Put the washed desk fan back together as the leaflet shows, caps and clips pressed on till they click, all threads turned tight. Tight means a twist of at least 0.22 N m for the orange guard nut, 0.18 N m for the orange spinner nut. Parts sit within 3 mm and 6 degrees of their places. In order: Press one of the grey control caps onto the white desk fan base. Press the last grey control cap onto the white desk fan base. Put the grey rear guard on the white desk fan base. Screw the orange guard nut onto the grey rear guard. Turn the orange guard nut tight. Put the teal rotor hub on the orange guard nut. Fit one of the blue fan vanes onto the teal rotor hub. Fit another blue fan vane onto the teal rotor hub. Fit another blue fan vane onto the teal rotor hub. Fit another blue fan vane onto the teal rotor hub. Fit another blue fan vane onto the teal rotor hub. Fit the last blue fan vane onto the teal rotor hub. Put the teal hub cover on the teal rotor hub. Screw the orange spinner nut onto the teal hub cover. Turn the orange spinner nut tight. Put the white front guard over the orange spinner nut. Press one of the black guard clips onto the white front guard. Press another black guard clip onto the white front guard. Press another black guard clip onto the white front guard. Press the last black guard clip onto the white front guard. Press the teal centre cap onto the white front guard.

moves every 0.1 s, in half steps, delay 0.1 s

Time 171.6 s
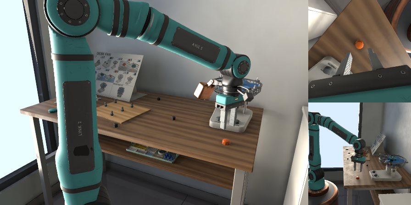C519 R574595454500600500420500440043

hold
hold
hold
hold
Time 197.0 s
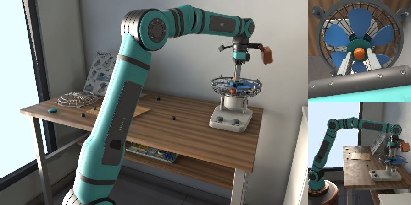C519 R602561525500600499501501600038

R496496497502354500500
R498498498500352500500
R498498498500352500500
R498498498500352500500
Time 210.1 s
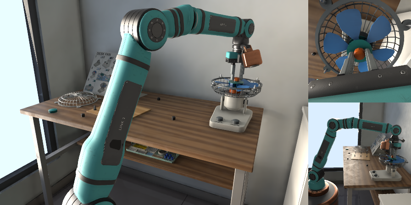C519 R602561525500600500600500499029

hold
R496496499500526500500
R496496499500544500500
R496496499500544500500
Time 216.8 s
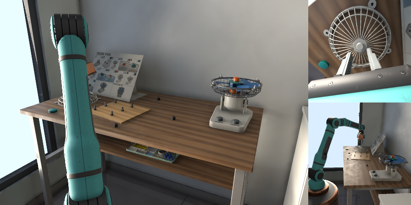C519 R387586588500600500567500575039

R504552499
R504560499
R503556496
R503544496
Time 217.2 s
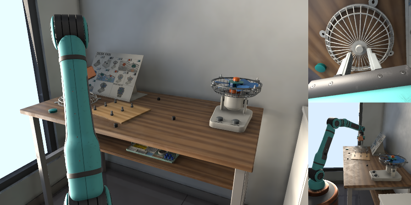C519 R387594588500600500567500575039

R501526496
R500512498
hold
hold
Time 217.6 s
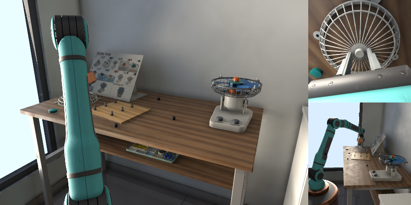C519 R387599588500600500567500575039

hold
R502496498500500500461
hold
hold
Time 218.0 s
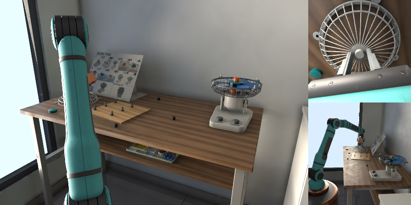C519 R387599588500600500567500575023

hold
R502494498
R502474498
R500446498
R500402498
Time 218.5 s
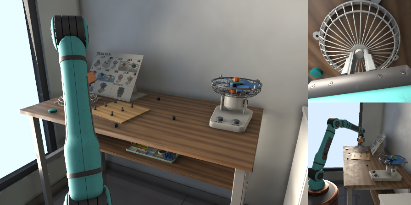C519 R387597589500600500567500575023

R501366496
R502340498
R506328497
R519326492
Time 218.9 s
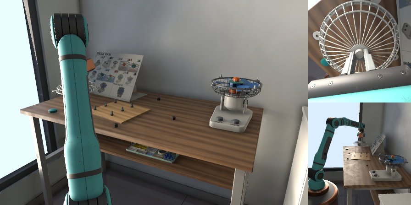C519 R387575588500600499567500575023

R538330487
R570346477
R601370469
R632406459
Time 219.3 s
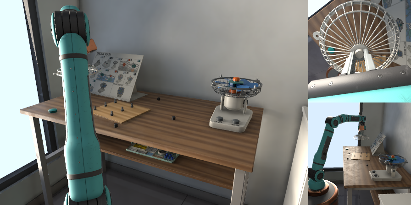C519 R396550586500600500566500575023

R652436451
R664464449
R668480447
R670490448
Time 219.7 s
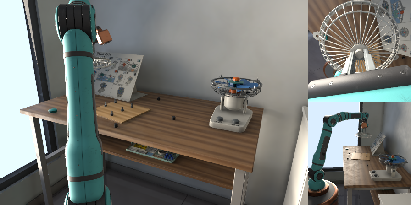C519 R420542579500600500566501575023

R670492448
R670492448
R670492448
R670494448
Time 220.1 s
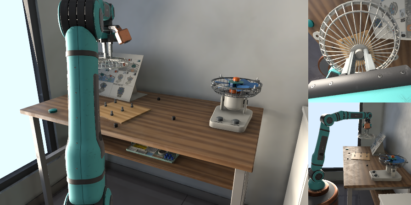C519 R447541571499600500566501575023

R672494448
R672494448
R672492446
R670494446
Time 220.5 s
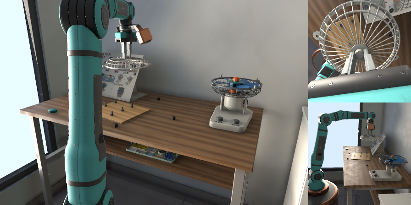C519 R473541563499600500566501575023

R670494448
R670494448
R670492448
R670492448
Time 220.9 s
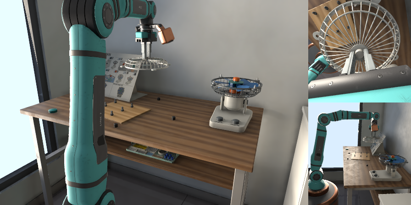C519 R500540555499600500566501575023

R670492448
R670494448
R670494448
R670494448
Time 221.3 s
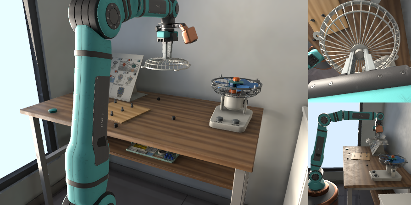C519 R527539547499600500566501575023

R670494448
R670494448
R670492448
R670494450
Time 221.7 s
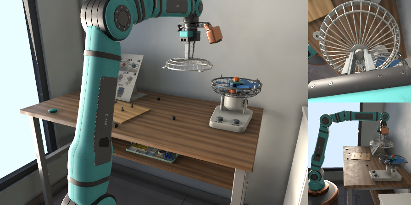C519 R554538539499600500566501575023

R668494449
R668494447
R668496447
R668502447
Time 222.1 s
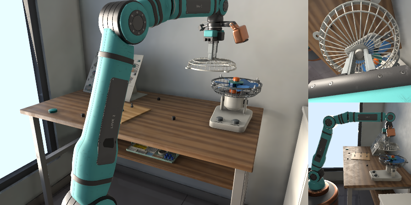C519 R580537531499600500566500575023

R658510452
R620528463
R574540477
R534536488
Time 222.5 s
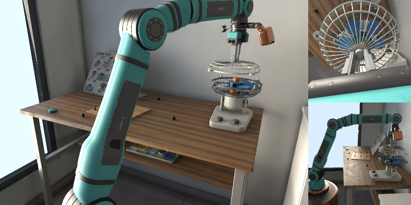C519 R601541525499600500567501575023

hold
hold
hold
hold
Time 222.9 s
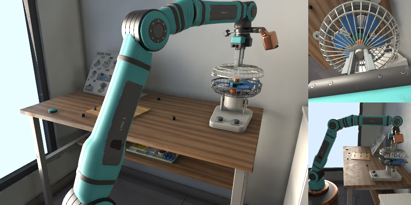C519 R603544524500600500567500575023

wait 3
R496498499
R494498499
hold
R494496497
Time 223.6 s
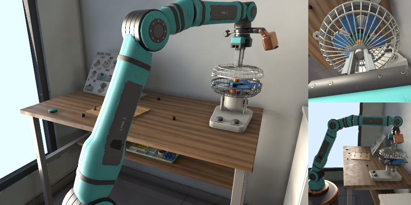C519 R602544524500600500567500575023

hold
hold
hold
R498514500
R498532500
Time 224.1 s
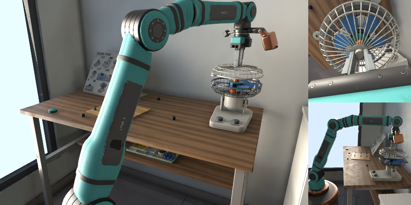C519 R602545524500600500567500575023

R498542500500498500500
R498538498
R498532498
R498528498
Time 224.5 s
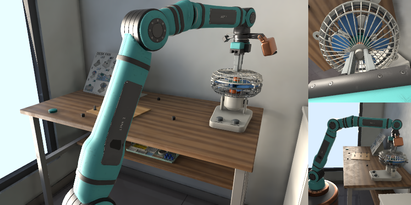C519 R603551524500600500566500575023

hold
R496510497
hold
hold
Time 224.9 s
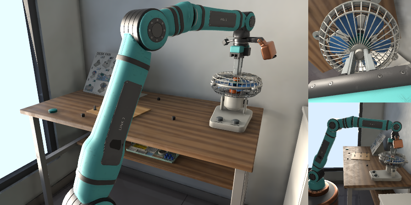C519 R603554524500600500566500575023

R496496497500500500500
hold
R496498497500500500510
R496498497500500500509
hold
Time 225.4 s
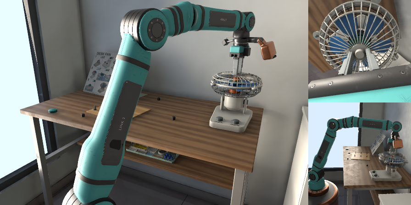C519 R602554524500600500566500575032

hold
R498494498
R498474498
R494454497
R467436494
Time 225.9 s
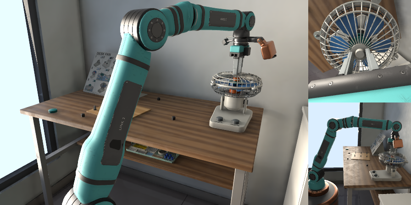C519 R602551524500600500566500575032

R433432491
R391446486500498500500
R363468482
R345490480
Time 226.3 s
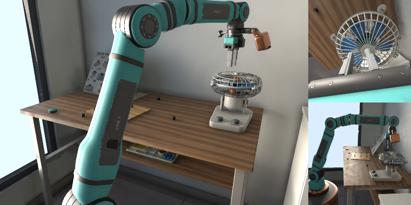C519 R589544523500600500565500576032

R339504479500498500500
R335512478
R335516478500496500500
R336520476
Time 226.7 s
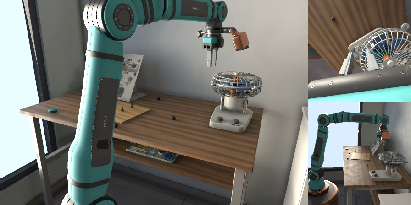C519 R564545520501600500565500576032

R340526477
R346544478500498502500
R355564481500498502500
R379594484
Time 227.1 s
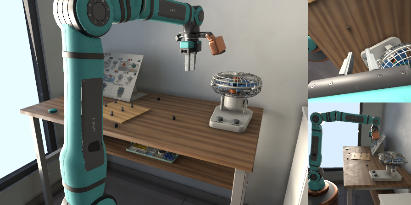C519 R539551517501600499564500577032

R405618488500496502500
R439640490
R465652493
R483654494502498500500
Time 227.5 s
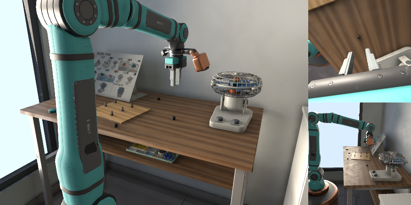C519 R527572515500600499563501578032

R492650497
R497626496
R498598498
R498558498
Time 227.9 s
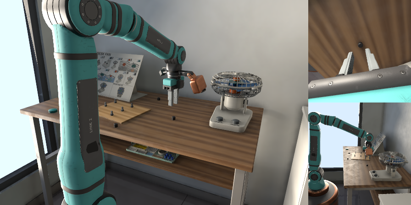C519 R527595515500600500562500578032

hold
hold
hold
hold
R500512500500498500500
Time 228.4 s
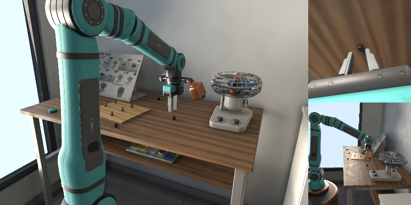C519 R526597515500600500562500578032

R502526500
R502542500
R500550500
R500548498
